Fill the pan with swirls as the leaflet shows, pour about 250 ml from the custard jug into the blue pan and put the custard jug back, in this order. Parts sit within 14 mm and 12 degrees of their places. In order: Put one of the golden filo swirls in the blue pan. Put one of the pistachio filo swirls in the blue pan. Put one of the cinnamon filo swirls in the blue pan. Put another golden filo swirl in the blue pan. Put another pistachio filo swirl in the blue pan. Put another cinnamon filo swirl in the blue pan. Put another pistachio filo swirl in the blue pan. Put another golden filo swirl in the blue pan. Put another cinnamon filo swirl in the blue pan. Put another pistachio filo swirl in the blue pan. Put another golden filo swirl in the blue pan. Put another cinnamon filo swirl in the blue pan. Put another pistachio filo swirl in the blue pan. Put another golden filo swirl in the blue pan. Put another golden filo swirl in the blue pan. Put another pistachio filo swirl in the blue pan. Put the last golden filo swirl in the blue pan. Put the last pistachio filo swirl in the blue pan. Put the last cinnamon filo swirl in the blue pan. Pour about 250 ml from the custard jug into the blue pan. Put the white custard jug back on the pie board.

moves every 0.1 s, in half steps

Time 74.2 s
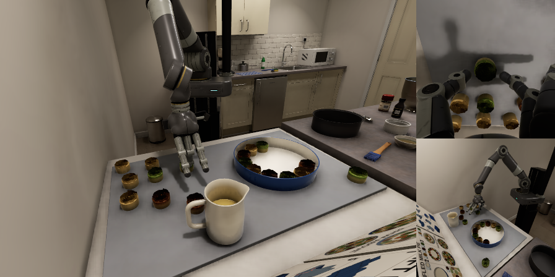C525 R477590406501600497539497408057t500459676i530622659m500539678r470623659e457447471

R500516500t500504500i500503497m500496500
R500528500m500495500
R501520497t500505500e490514491
Rt500504500m500495500e491506499
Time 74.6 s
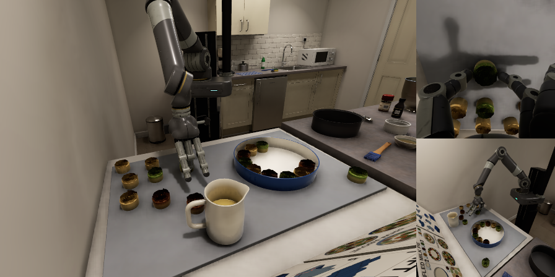C525 R477594405501600497539497408050t500462676i530621660m500536678r470623659e456450469

R499498503t500502500i500503498m500497500r500501499
R501492502t500501500i500500499m500496499r500498501
R500476500t500502500i500498501m500495499r500497502
R502456499i500494504r500498502
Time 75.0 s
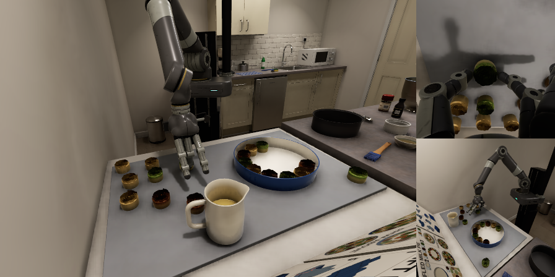C525 R477590405501600497538497408049t500462676i530620660m500534678r470617664e456449470

R515434500i500495504r500501499
R533424502
R562440503t500503499i500497503m500497499
R586468504
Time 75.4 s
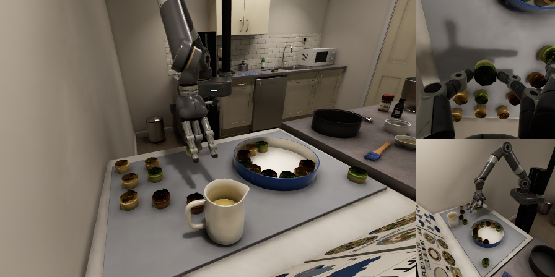C525 R484577406501600496538496408048t500462676i530616664m500534678r470615665e460441477

R599490505502500499500
R603498503i500498501r500503498
R601498504
R601498504
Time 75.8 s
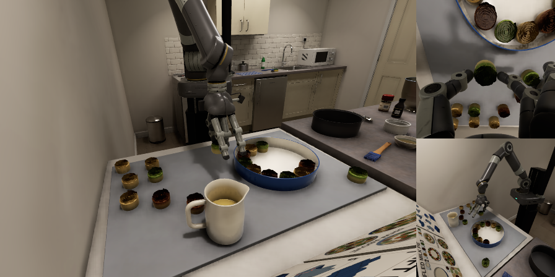C525 R507576407501600497538497408047t500463676i530613666m500534678r470617664e471441474

R602500506e542508481
R602500506e542510481
R601500504e546512481
R602500506e549514482
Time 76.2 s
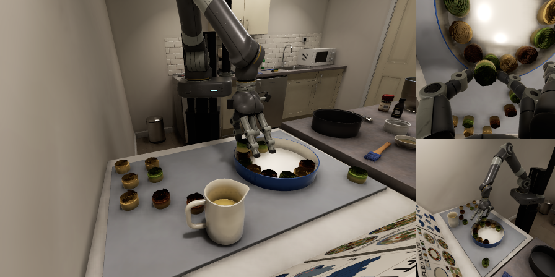C525 R532576408501600497538497408047t500463675i530613666m500534678r470618663e482443470

R602500506
R601500504
R601500504
R602500506
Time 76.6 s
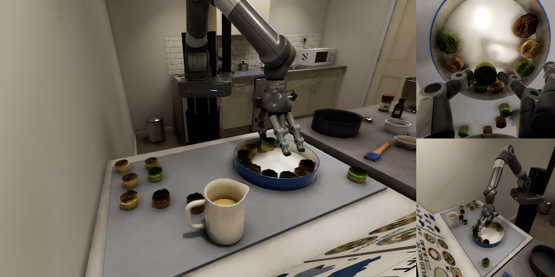C525 R555576410501600497538497408047t500464675i530613666m500534678r470618663e494447466

R602498506
R599500505
R599502505
R595504504e553534487
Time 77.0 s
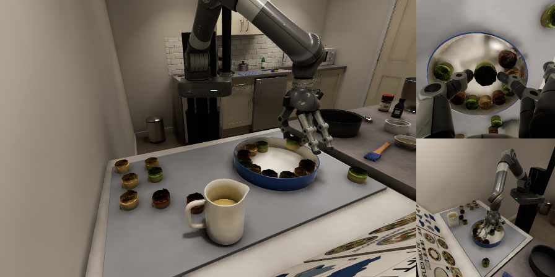C525 R578576411501600498538497408047t500464675i530613666m500534677r470618663e508454463

R571514503
R542522502
R518514501
hold
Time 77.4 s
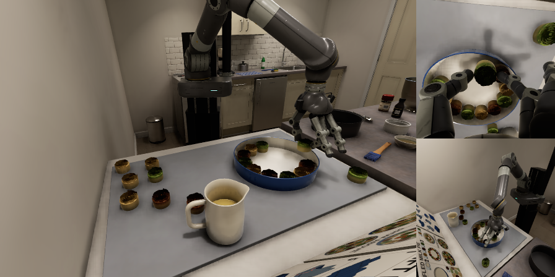C525 R586579411501600497538497408047t500464675i530613666m500534677r470618663e515459461

hold
R497500499499500498500
hold
R500508500
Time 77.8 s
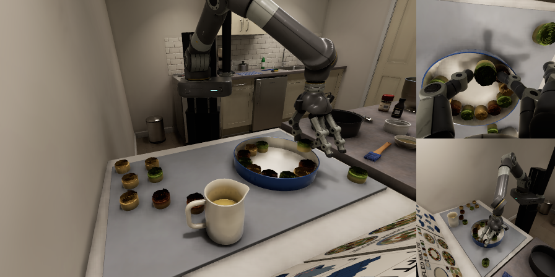C525 R586579411502600497538497408047t500464675i530613666m500534677r470618663e515459461

R500524500
R498538501
R500542500
R501538502
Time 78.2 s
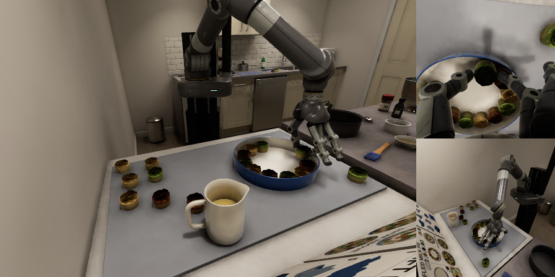C525 R586588411501600497538497408047t500464675i530613666m500534677r470618663e516463459

R500530500
R498520501
hold
hold
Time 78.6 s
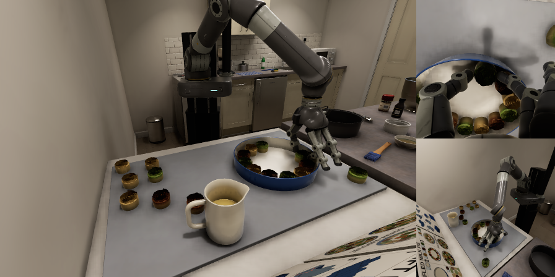C525 R586591412502600497538497408047t500464675i530613666m500534677r470618663e517465458

hold
hold
R499502498m500498500
Rt500501500m500499500
R500498500t500499500m500501500
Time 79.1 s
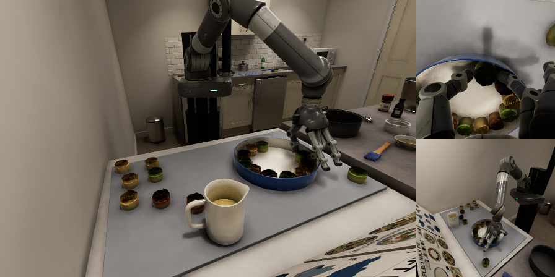C525 R586592411502600497538497408047t500464675i530613666m500534678r470618663e517465458

R500492500t500497500m500502500
R500474500t500496500m500504500
R500452500
R498424501i500505496m500503500r500503497
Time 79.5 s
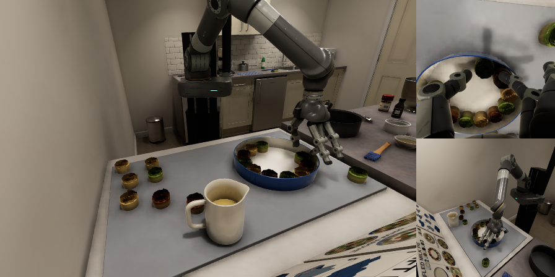C525 R586586411502600497538496408053t500461675i530613666m500537678r470618663e516462459

R491408499t500498500i500508494r500505496
R461422488501496502500i500509493r500506495
R426450476501492502500i500507495e443468508
R405478468500490500500i500504497m500501500r500502498
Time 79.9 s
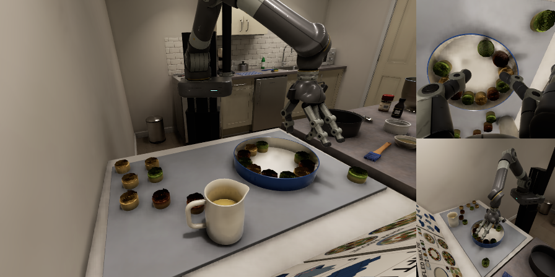C525 R575569408502600496542496409056t500459675i530624658m500538678r470624658e508453464

R398494466502490499500
R398500468503490501500r500501499
R399500466501490502500r500503497
R397500464500490500500
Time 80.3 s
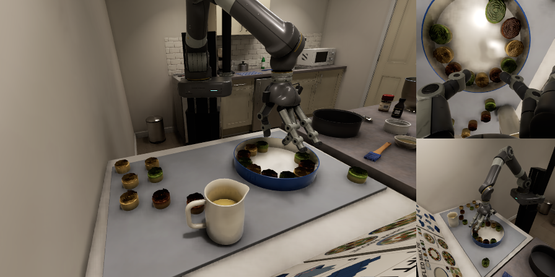C525 R555569401502600497549496413057t500459675i530624657m500539678r470622659e494449464

R396502467500490500500
R396500467501490502500i500500499
R398500466501490502500e443502498
R398500466500490500500i500501499
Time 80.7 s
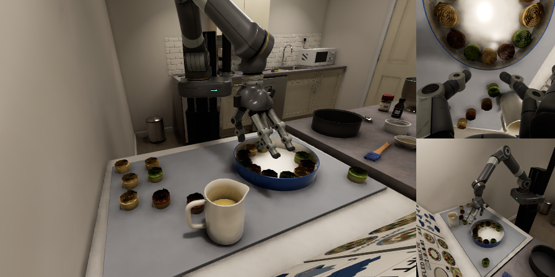C525 R529569392502600497557496418057t500459675i530624657m500539678r470622659e481448464

R396500467500490500500
R398500466500490500500
R399500466501492502500
R398500466501492502500
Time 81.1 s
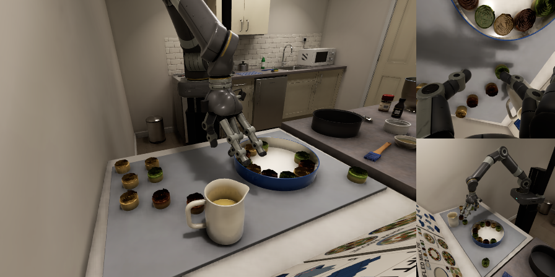C525 R506569384502600497563497422057t500459675i530625657m500539678r470622659e470450464

R398500466500490500500
R396500467500490500500
R396500467500490500500e451524496
R398500466498490501500e453526496
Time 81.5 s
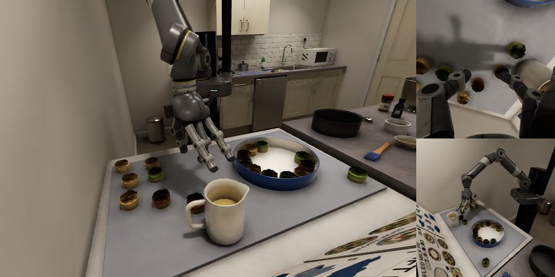C525 R483569377503600498569496428057t500459675i530625657m500539678r470622659e459454464

R398500466499490503500
R398500466501490502500
R398502466500490500500
R398502466500490500500
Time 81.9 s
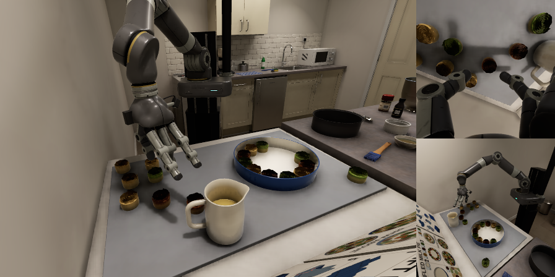C525 R460569369503600498575496434057t500459675i530625657m500539678r470622659e450461462

R398502466498490501500
R405512468498490501500
R412530471499492503500
R445564482
